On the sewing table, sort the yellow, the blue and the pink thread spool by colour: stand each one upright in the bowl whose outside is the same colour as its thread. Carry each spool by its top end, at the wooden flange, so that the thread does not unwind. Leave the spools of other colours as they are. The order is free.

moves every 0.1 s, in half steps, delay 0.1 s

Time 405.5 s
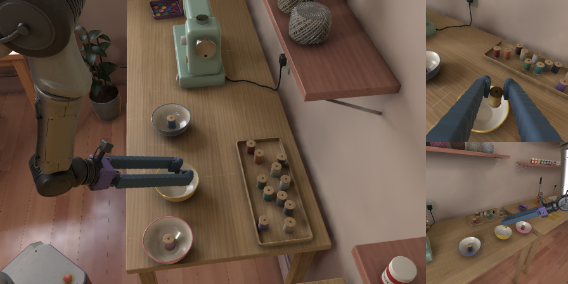C549 R477751436565560546558499418031e436582388

R481510525503498499500
R490504511
hold
hold
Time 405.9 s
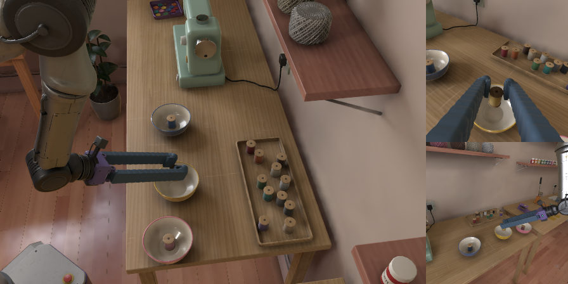C549 R475752440565559547559500419031e438586391

hold
R503516499
R503536499
R503548499
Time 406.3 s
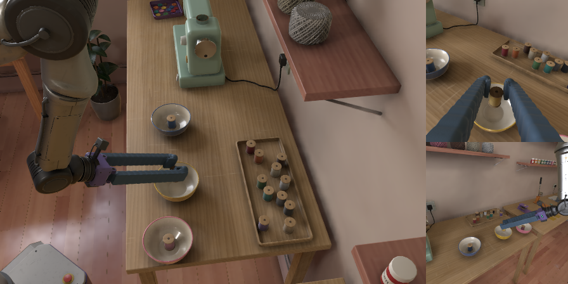C549 R475756440565559547559500419031e440590391

R502548501
R500540500
R501532498
R499522497
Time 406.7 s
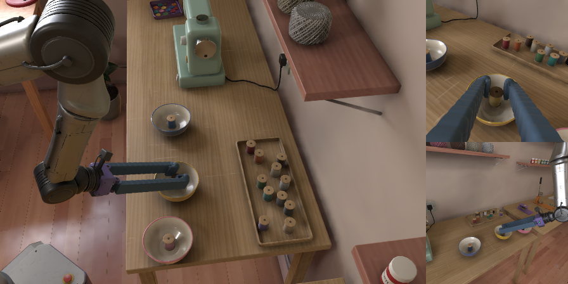C549 R476766440565559547559500419031e444602391

R498514499
hold
hold
R498500499499500502515
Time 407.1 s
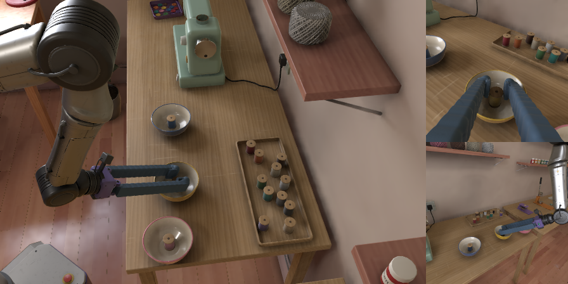C549 R476768440566559547558500419031e445604391

hold
hold
hold
R500494500
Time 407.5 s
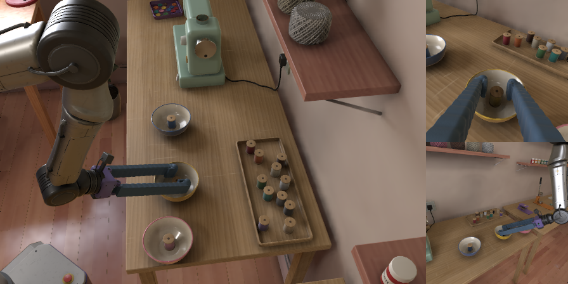C549 R475768440565560547559500419046e444603392

R500482500
R501466498
R499448497
R498432499
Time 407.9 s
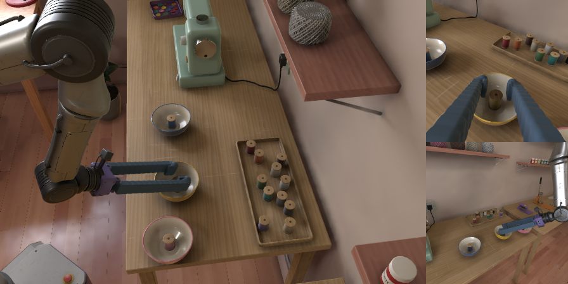C549 R476762440565560547558500419046e442596391

R498424499
R498422499
R500430500
R500442500
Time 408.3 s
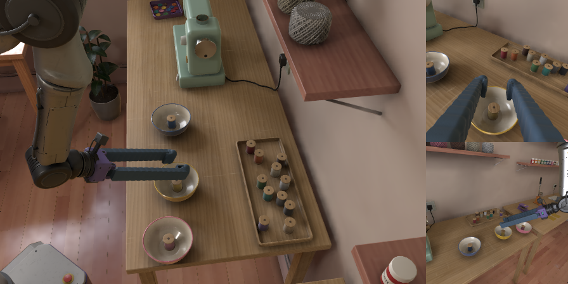C549 R475746440565560547558500419046e433578392

R500456500
R501468498
R498484499
hold
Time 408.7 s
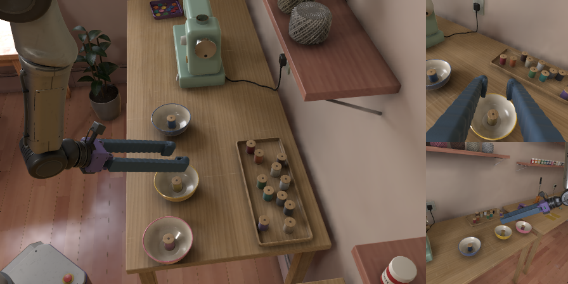C549 R475739440565560547558500419046e429570391

R500498500
hold
hold
hold
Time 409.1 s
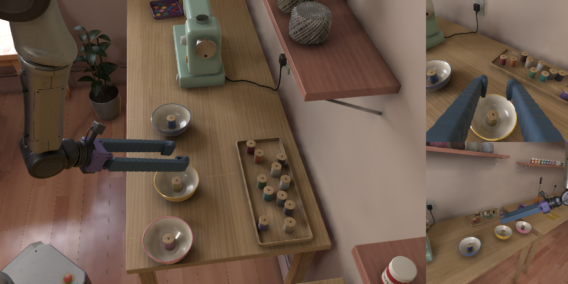C549 R475739440565560547559500419046e429570391

hold
hold
hold
hold
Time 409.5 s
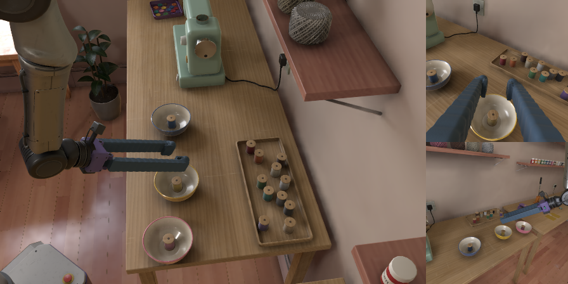C549 R475740440565560547559500419046e429570391

hold
hold
hold
hold
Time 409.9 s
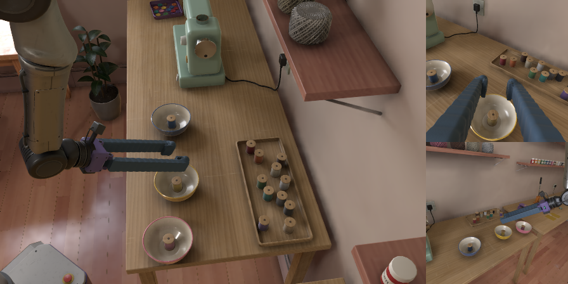C549 R475740440565560547559500419046e429570391

hold
hold
hold
hold
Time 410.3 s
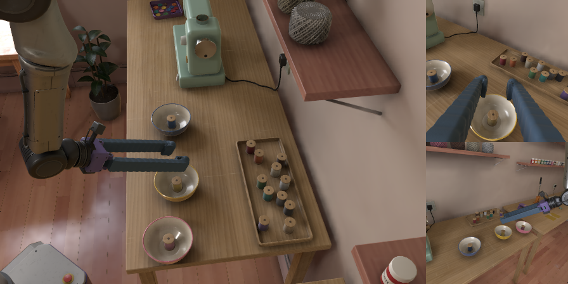C549 R475740440565560547559500419046e429570391

done
